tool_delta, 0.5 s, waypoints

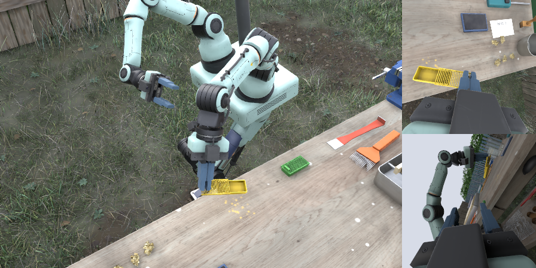R -102 839 1085, 67 -14 -73, -27 87 -41, 52. L 2 837 715, -9 88 -47, -95 -21 -22, 5. Camera 967, -1 68 73, 100 1 0

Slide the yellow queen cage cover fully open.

R500499501500500500500 L546468592514543522501
